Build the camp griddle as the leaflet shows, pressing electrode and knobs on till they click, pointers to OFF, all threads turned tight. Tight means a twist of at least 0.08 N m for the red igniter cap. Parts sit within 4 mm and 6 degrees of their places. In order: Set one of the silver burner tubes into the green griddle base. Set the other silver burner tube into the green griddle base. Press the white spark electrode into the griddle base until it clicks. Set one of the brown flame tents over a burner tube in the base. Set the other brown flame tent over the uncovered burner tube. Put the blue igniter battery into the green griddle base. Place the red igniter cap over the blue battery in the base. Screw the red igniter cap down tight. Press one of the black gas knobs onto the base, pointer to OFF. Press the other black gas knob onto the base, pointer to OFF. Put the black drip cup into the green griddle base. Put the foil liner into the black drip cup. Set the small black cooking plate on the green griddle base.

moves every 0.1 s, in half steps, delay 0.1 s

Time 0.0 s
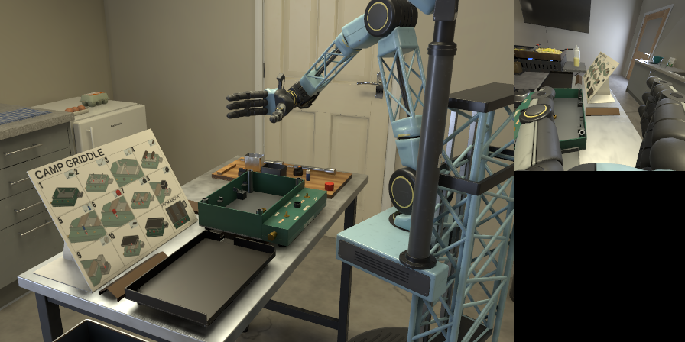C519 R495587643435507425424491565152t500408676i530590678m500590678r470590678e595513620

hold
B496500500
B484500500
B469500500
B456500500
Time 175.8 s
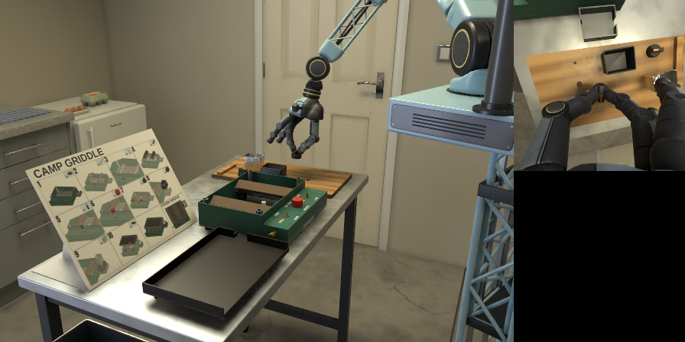C519 R534622661478597489420489559007t500488676i530601673m500518678r470602673e624467663

R481486379508442493500t500507497i500495502m500489496r500495503
R479490375506440494500i500496502r500495502
R479492375503442493500t500507497m500489496
R481494374501442495500i500498501r500498501e442508488
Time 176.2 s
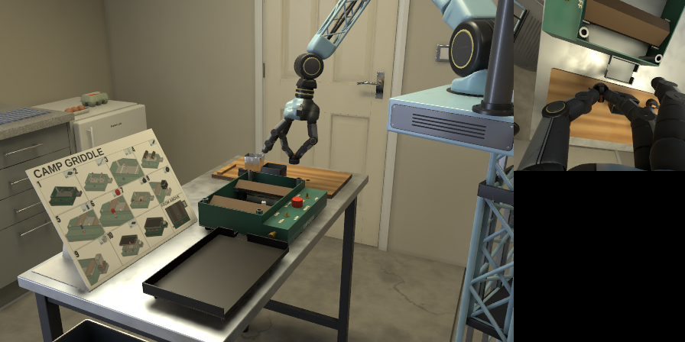C519 R529619634488598487402490519007t500488675i530596675m500518678r470596676e612461657

R481496374499440494500
R482498376497440495500
R481498374497442495500
R481500374495442496500e426532486
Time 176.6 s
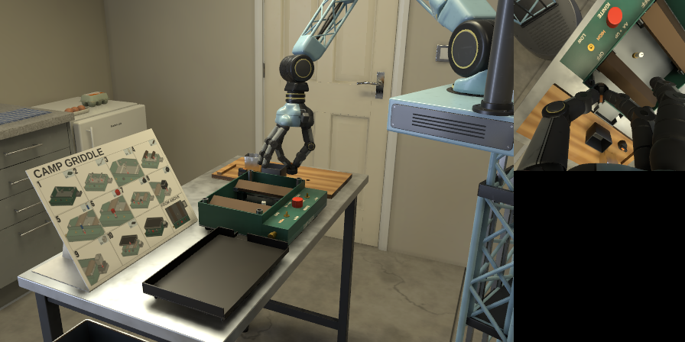C519 R525618607498599484403494475007t500488675i530595676m500518678r470595676e598463654

R482500376493442497500e427540488
R480502377493442497500e422548486
R480506377492442498500
R480510381489444497500
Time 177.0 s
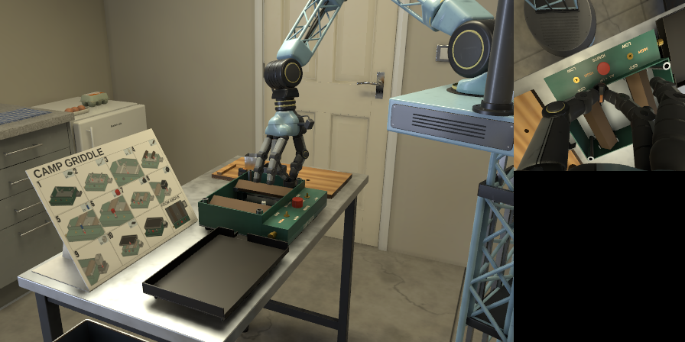C519 R521618580508598482423495437007t500488675i530595676m500518678r470595676e581471650

R484512391489450497500e423560476
R487518412490460499500e434558479
R491522438493472500500e450546483
R496520465496484500500e471530490
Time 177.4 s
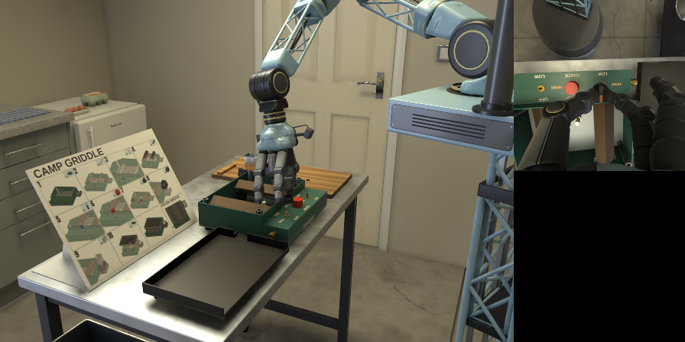C519 R517622559517596479449491415007t500488675i530595676m500518678r470595676e564483645

R498516485e485518495
hold
R500502500
hold
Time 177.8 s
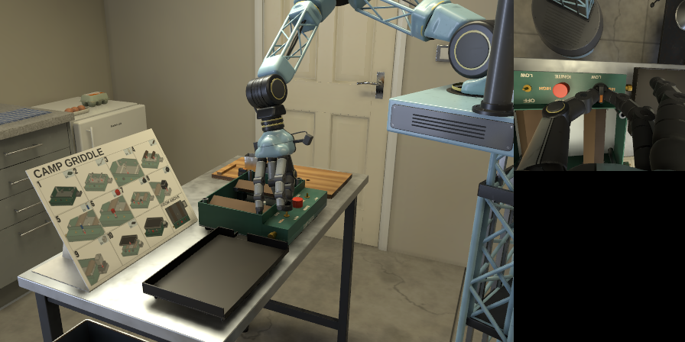C519 R517624556518596479453489413007t500488675i530595676m500518678r470595676e560487644

hold
R501500502500498500500
R501504506503498498500
R502506508505498497500
R501506506
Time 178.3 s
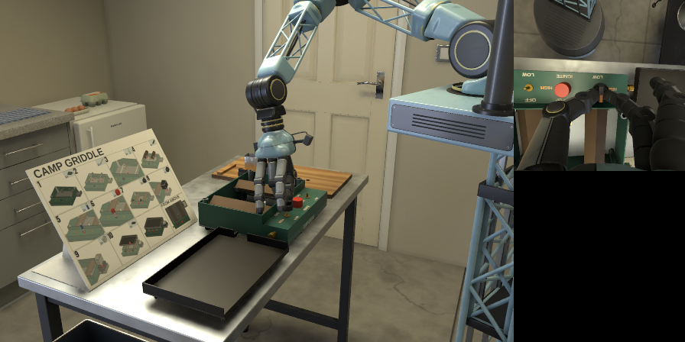C519 R517625557519596480453491412007t500488675i530595676m500518678r470595676e559488643

R502508503
R501510502
R500510500
R500510500
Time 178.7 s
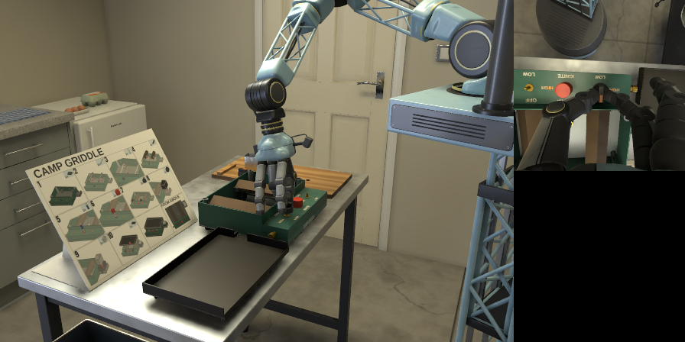C519 R517627557519596481454492412007t500488675i530595676m500518678r470595676e558488643

R503508501
R500508500
R500510500
R500510500
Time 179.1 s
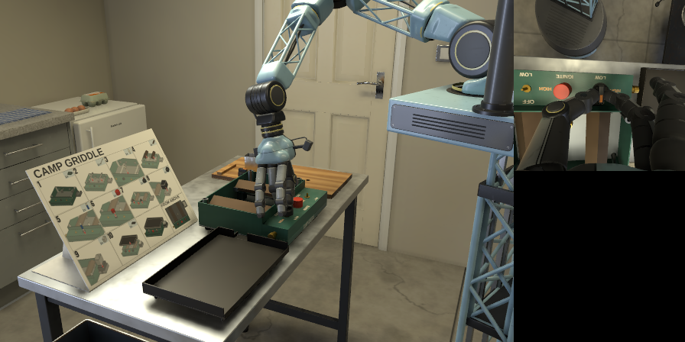C519 R517629557519596481454492412007t500488675i530595676m500518678r470595676e557489643

R500510500m500491497r500499500
R500500500
Rm500490496
hold
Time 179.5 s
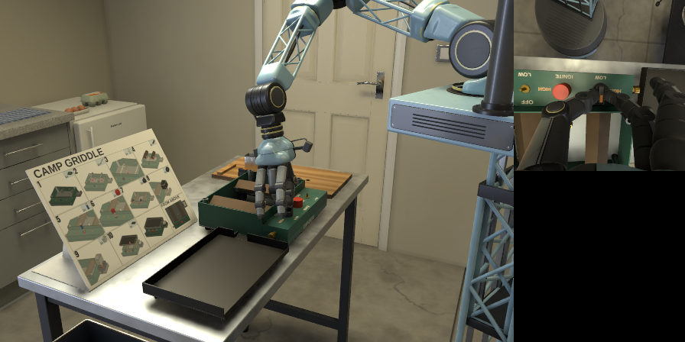C519 R517629557519596481454492412007t500488675i530595676m500518678r470594676e557490642

hold
Rm500490497
hold
Rt500509496i500501500m500487495r500501499
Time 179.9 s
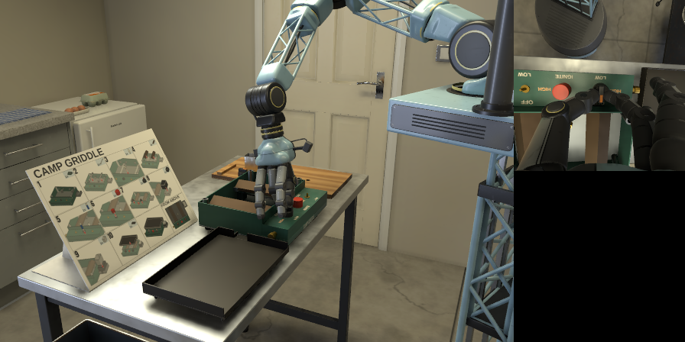C519 R517629557519596481454492412007t500488675i530595676m500518678r470594676e557490642

R500506500t500510495m500484494
R500512500
R500516500m500485494r500501500
R500518500t500510496i500501499r500502500
R500518500t500507498i500503498m500488496r500504499
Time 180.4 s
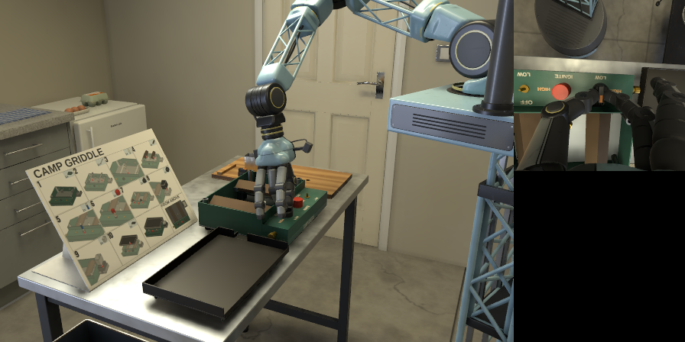C519 R517630557519596481454492412007t500488675i530596676m500518678r470595676e557490642

R500520500t500504499i500508496m500493498r500508496
Ri500511494r500510494
R500520500i500511494r500511494
Ri500509495r500509495
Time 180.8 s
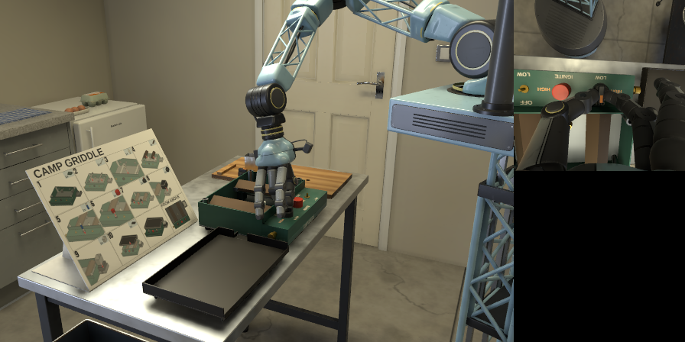C519 R517630557519596481454492412007t500487675i530602673m500518677r470602673e556490642

R500520500
Ri500504497r500503498
hold
hold
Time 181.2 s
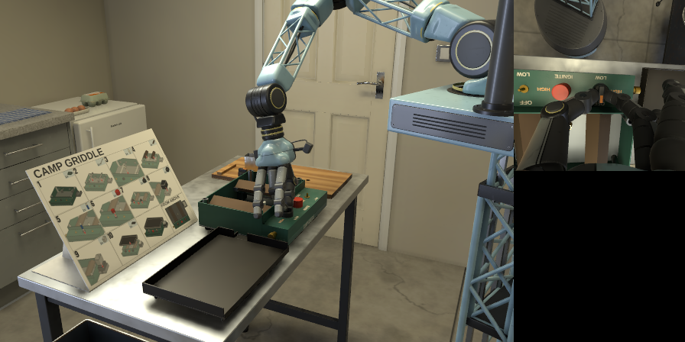C519 R517630557519596481454492412008t500487675i530611667m500518677r470611667e556490642

R500508500
R500498500
R500490500m500492499r500501499
R500486500t500505498i500499501m500490497r500499500
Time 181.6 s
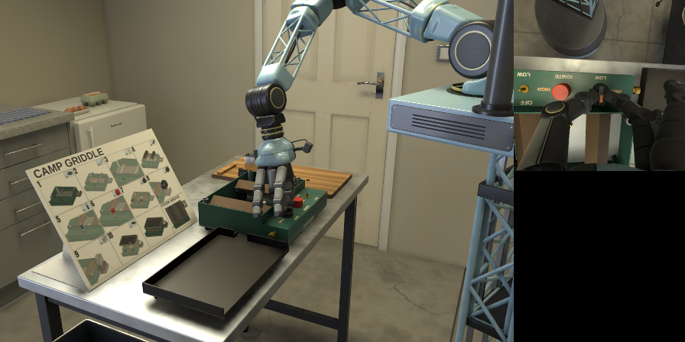C519 R517630557519596481454492412007t500488675i530612666m500518678r470612667e557490642

Rt500506498i500498502m500490496r500498501
R500498500502500499500t500502500m500496499r500499501
Rt500502500i500499501m500497499
Ri500499501m500495499r500499501
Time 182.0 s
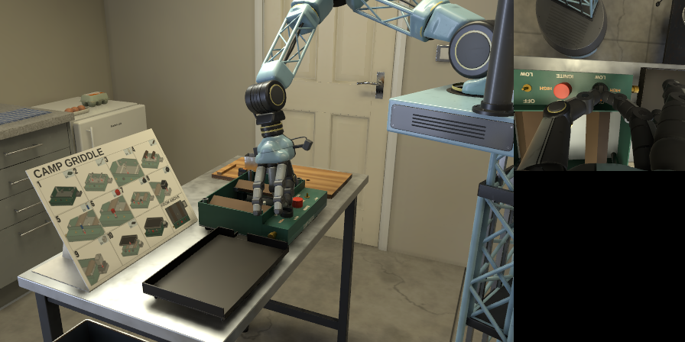C519 R517628557519596482454493412000t500491674i530611668m500512676r470611667e557488642

Rt500497502i500504497m500504502r500504497
Rt500500502i500514489r500514489
R500500500t500501500i500512490m500499500r500513490
Rt500499500i500509493m500499500
R500498500t500494500i500503497m500501500
